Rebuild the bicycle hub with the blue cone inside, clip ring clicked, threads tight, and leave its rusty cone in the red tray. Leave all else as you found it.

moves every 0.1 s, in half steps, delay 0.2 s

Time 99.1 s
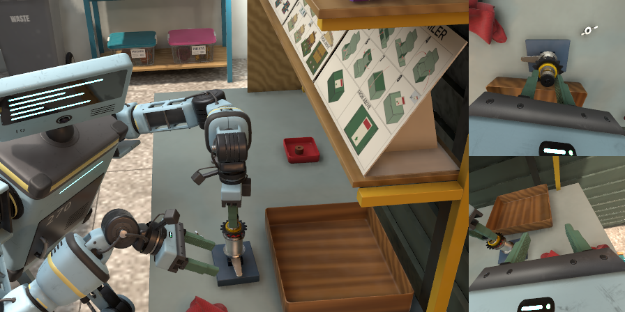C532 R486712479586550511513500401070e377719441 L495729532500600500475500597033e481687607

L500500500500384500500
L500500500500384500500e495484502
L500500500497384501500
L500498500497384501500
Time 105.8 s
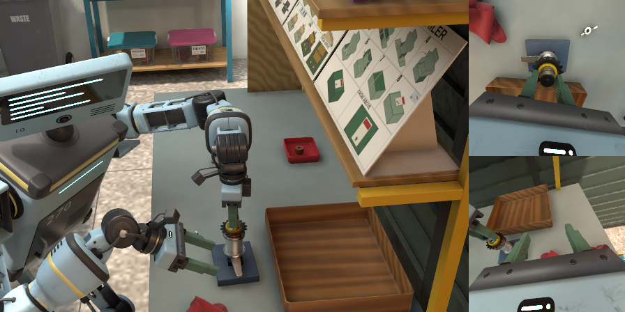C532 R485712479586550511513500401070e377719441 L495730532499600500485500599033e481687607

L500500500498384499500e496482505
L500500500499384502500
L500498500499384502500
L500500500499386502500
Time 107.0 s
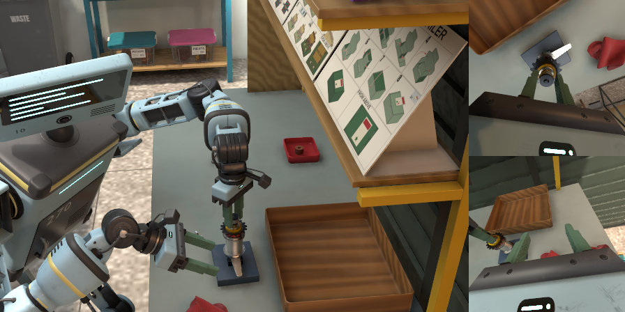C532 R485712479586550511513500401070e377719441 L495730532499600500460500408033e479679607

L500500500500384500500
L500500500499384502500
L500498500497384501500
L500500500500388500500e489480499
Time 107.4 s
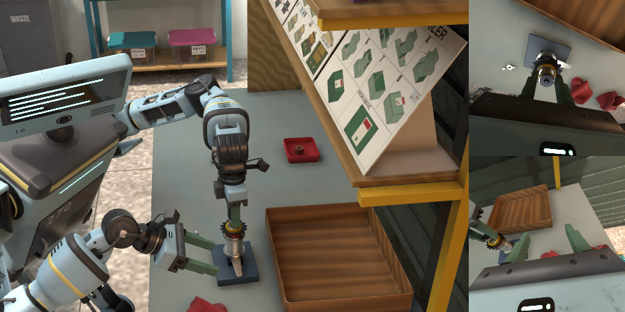C532 R485712479586550511513500401070e377719441 L495730532500600500543500410033e477676607

L500500500500404500500
L500500500500424500500
L500500500499448502500
L500500500500470500487
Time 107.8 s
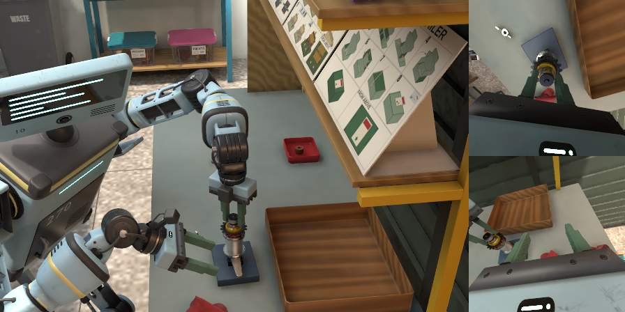C532 R485712479586550511513500401070e377719441 L495730532500600500592500460033e475672607

L500500500500486500500
hold
hold
L500500500500500500494
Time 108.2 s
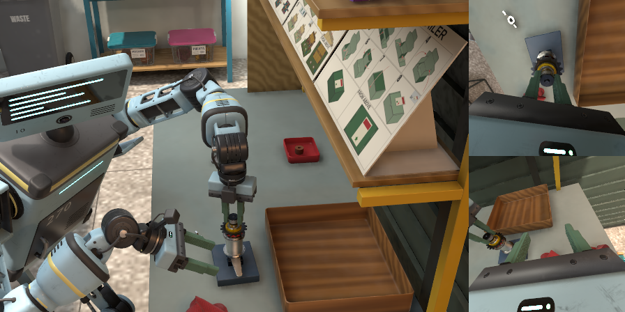C532 R485712479586550511513500401070e377719441 L495730532500600500597500474024e475671607

hold
hold
L500500500500548500500
L500500500500596500500
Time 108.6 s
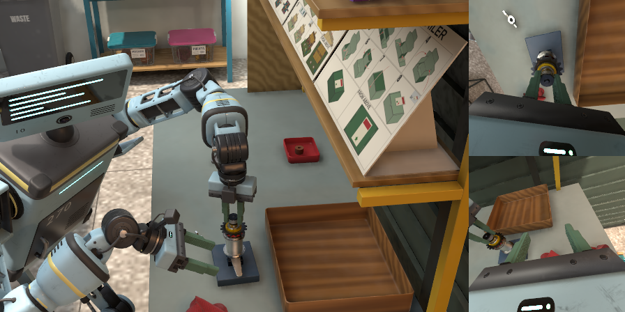C532 R486712479586550511513500401070e377719441 L495730532500600500596500470024e475671607

L500500500501614498500e508514502
L501500498501614498500
L501500498501616498500
L501500498500616500500
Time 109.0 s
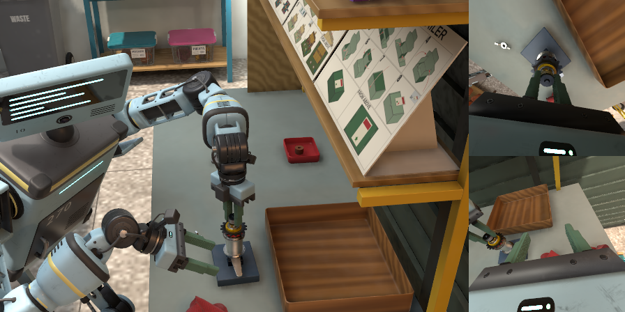C532 R486712480586550511513500401070e377719441 L495730532500600500551500414024e477675607

L501500498500616500500
L501500498501616498500e504512500
L501500498501616498500
L501500498501616498500
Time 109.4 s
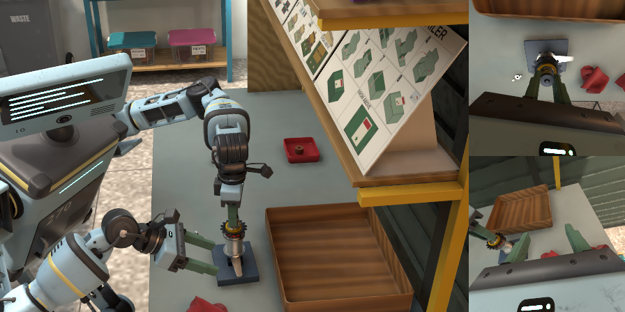C532 R486713480586551511513500401070e377719441 L495730532499600500468500405024e479679608

L501500498501616498500
L501500498501616498500
L502500496501616498500e502508496
L502500496500616500500
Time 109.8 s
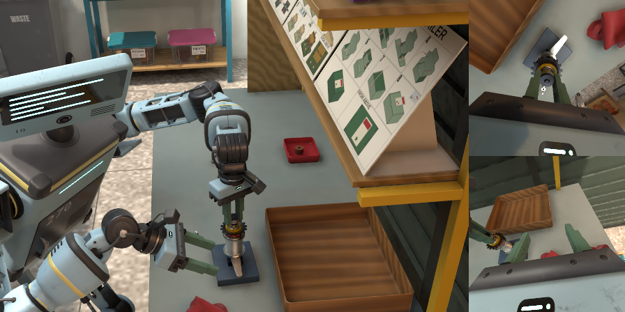C532 R486712479586550511513500401070e377719441 L495730532499600500408500462024e480682607

L502500496498616499500
L499500497498616499500
L499500497501616498500
L499500497499616497500
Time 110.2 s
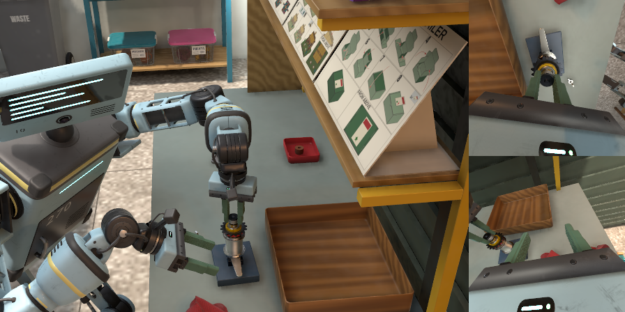C532 R486712479586550511513500401070e377719441 L495730532499600500411499545024e481685607

L499500497498616499500e503506499
L499500497500616500500
L499500497500616500500
L499500497500616500500
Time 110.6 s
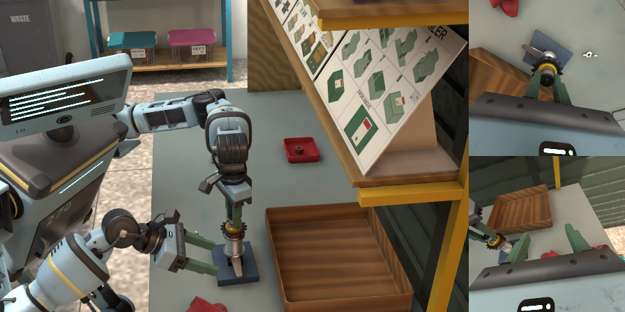C532 R486712480586550511513500401070e377719441 L495730532500600500476500597024e481687607

L499500497500616500500
L498500499501612498500
L498500499501596498500
L498500499501578498500e499498502
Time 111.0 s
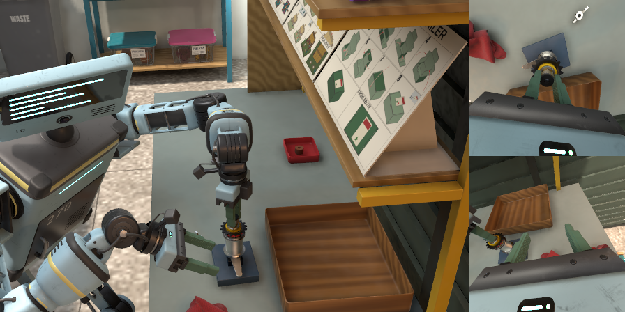C532 R486712479586550511513500401070e377719441 L495730532500600500557500582024e482689607

L498500499500554500500
L500500500500532500510
L500500500500514500509
hold
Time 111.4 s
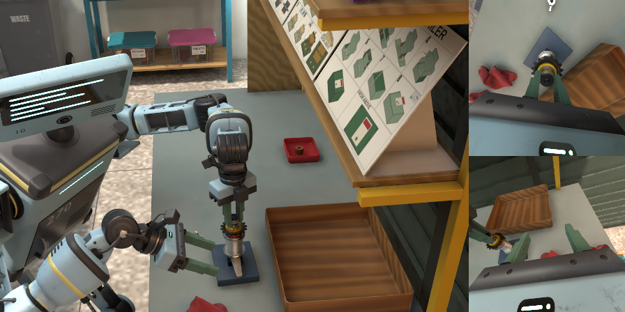C532 R486713479586550511513500401070e377719441 L495730532499600500587501550032e482689607

hold
L500500500500492500500
L500500500500452500500
L500500500500410500500
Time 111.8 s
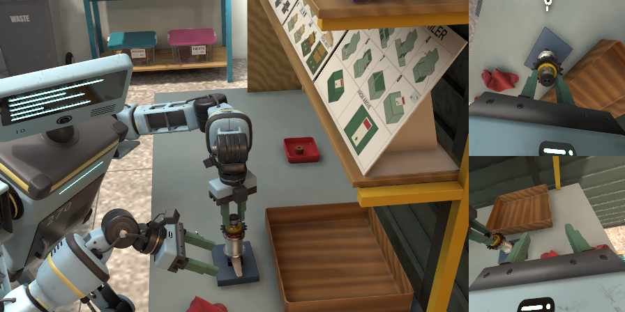C532 R486712479586550511513500401070e377719441 L495730532499600500586501552033e482690607

L500500500500388500500
L500500500500384500500
L500500500499384502500e497488501
L500500500499384502500
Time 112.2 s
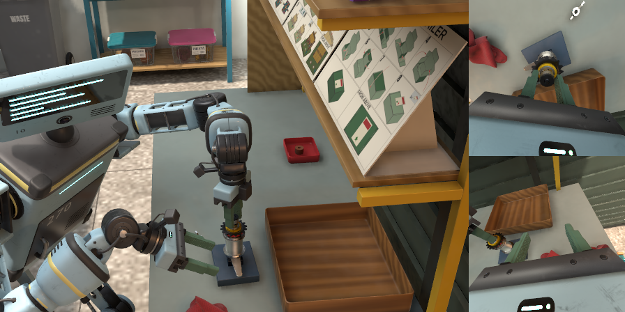C532 R486712479586550511513500401070e377719441 L495730532500600500528500596033e482688607

L500500500500384500500
L500500500500384500500
L500500500498386499500
L500500500498386499500e496484503
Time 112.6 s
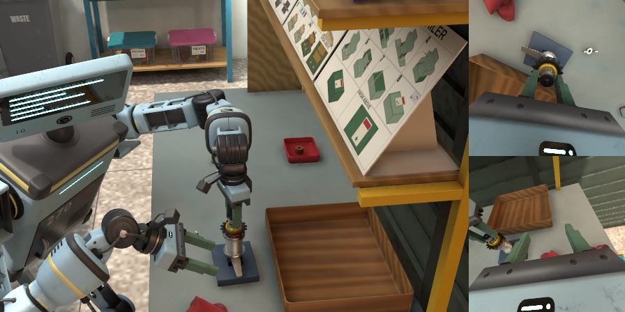C532 R486712479586550511513500401070e377719441 L495730532500600500437500577033e481686607

L500500500499384502500
L500498500499384502500
L500500500499384502500
L500500500500384500500
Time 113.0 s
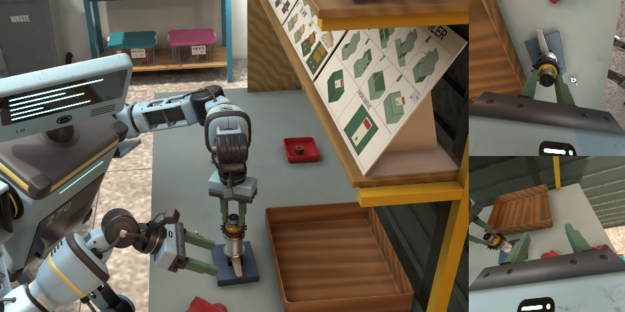C532 R486712479586550511513500401070e377719441 L495730532499600500401499513033e480684607

L500500500500384500500e493480501
L498500499498384499500
L500500500500384500500
L500500500499386502500
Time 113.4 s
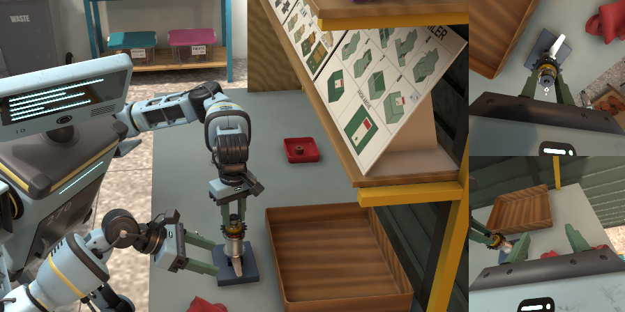C532 R485712479586550511513500401070e377719441 L495730532500600500433500426033e479680607

L500500500499384502500
L500498500500384500500
L500500500500384500500
L500500500500384500500e489478499
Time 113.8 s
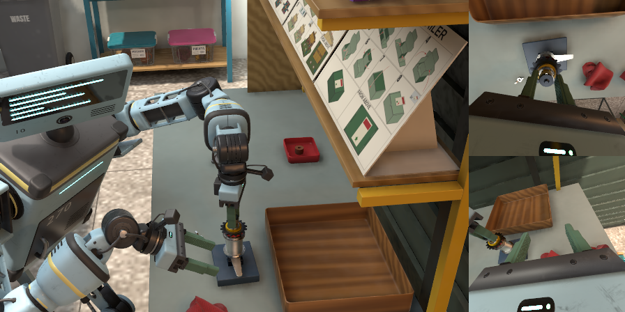C532 R486712479586550511513500401070e377719441 L495730532500600500512500401033e478678607

L502500501500384500500
L500498500499388502500
L500500500499404502500
L500500500500424500500
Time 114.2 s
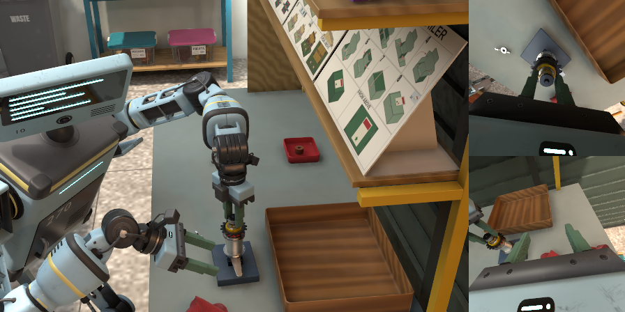C532 R485712479586550511513500401070e377719441 L495730532500600500576500435033e476674607

L500500500500448500500
L500500500500468500487
L500500500500486500500
hold
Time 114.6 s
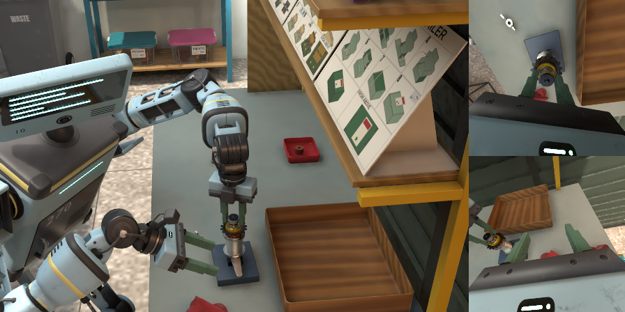C532 R486712479586550511513500401070e377719441 L495730532500600500596500472026e475672607

hold
hold
L501500498500500500494
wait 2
L500500500500548500500
L500500500500596500500
L500500500500614500500
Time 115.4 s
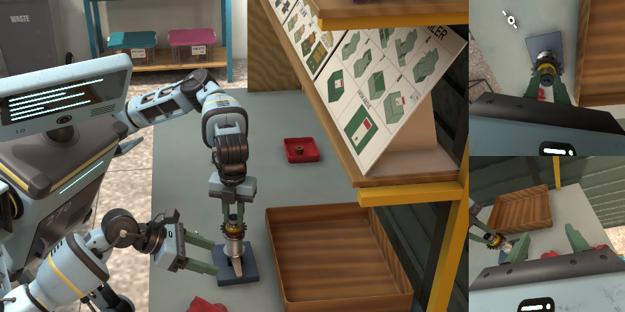C532 R485712479586550511513500401070e377719441 L495730532500600500592500461024e476673607

L500500500500614500500e507514503
L500500500501616498500
L500500500501616498500
L500500500500616500500
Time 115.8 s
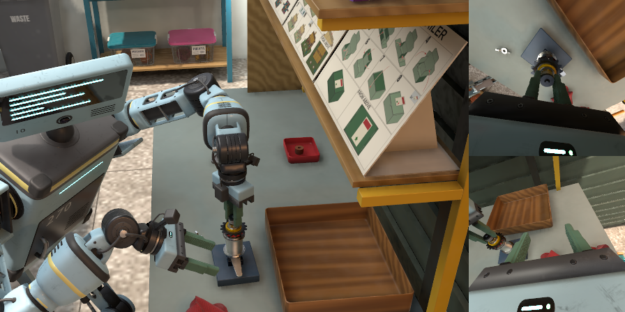C532 R486712479586550511513500401070e377719441 L495730532499600500542500409024e477676607

L500500500500616500500
L500500500501616498500e504510500
L500500500501616498500
L500500500501616498500
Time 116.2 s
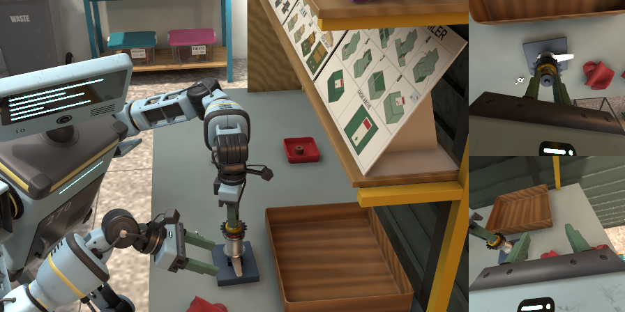C532 R486712479586550511513500401070e377719441 L495730532500600500449500414024e479680608

L500500500501616498500
L500500500501616498500
L500500500501616498500
L500500500501616498500e503510499
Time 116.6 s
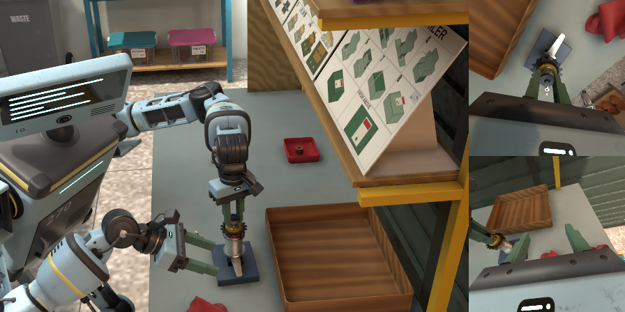C532 R486713479586551511513500401070e377719441 L495730532499600500404500472024e480683608

L500500500501616498500
L500500500501616498500
L498500499500616500500
L498500499500614500500e502508501
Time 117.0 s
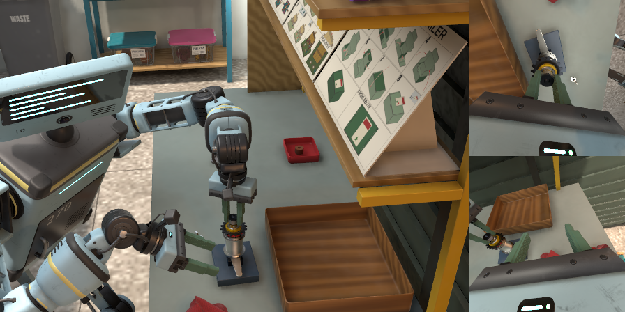C532 R486713479586550511513500401070e377719441 L495730532500600500423500564024e481686607

L498500499500616500500
L498500499501616498500
L498500499501616498500
L498500499500616500500e502506496
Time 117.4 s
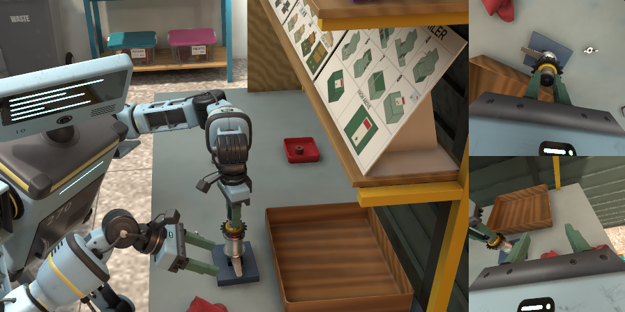C532 R486713479586551511513500401070e377719441 L495730532500600500487500599024e482688607

L498500499500612500500
L500500500501596498500
L500500500501576498500
L500500500501552498500
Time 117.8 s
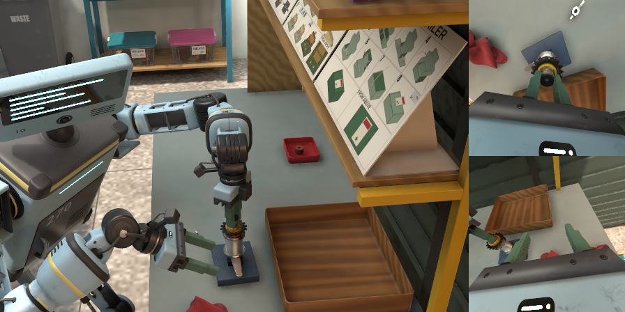C532 R486712479586550511513500401070e377719441 L495730532500600500564501577024e482690607

L500500500501532498510
L500500500501516498509
hold
hold
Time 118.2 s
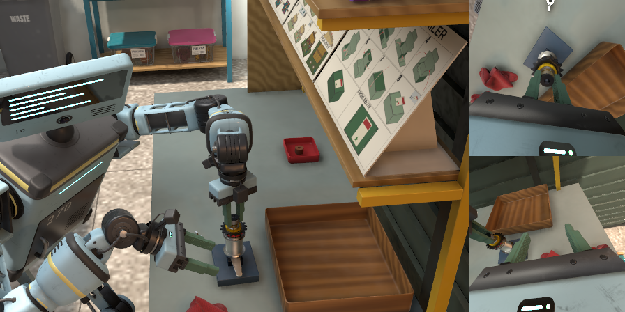C532 R486712479586550511513500401070e377719441 L495730532500600500587500550033e482690607

L500500500500490500500
L500500500499452502500
L500500500499410502500e497486501
L500500500500388500500
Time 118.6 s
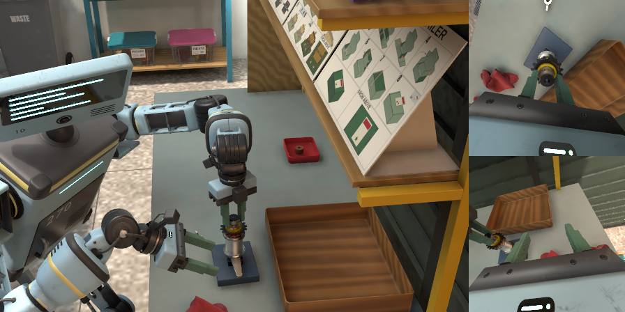C532 R486713479586550511513500401070e377719441 L495730532500600500583500555033e482690607

L500500500500384500500
L500500500499384502500
L500500500499384502500
L500500500500384500500
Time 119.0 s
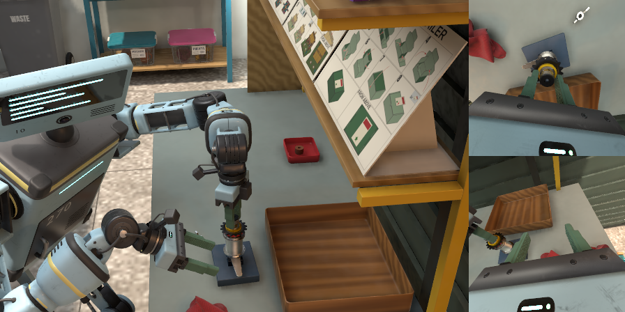C532 R485712479586550511513500401070e377719441 L495730532500600500517500599033e481688607

L500500500500384500500
L500498500498384499500e496484503
L500500500497384501500
L500500500499384502500
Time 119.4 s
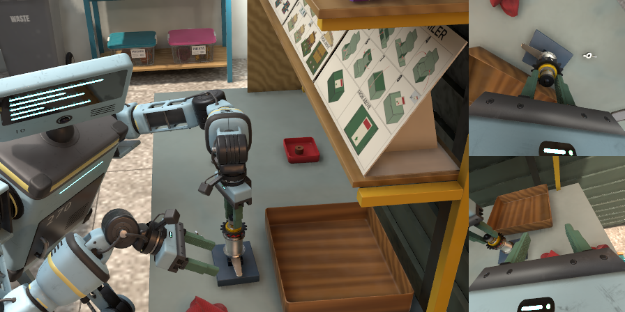C532 R486713479586550511513500401070e377719441 L495730532500600500437500577033e481686607

L500500500499386502500
L500500500500384500500
L500500500500384500500e495484502
L500500500500384500500
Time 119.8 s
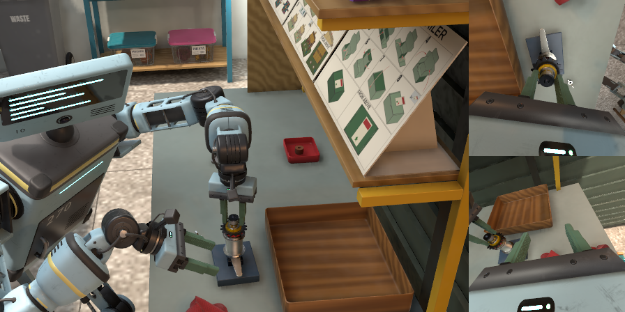C532 R486713479586550511513500401070e377719441 L495730532500600500400500492033e480684608

L500498500500384500500
L500500500499386502500
L500500500497384501500e495482502
L500500500500384500500
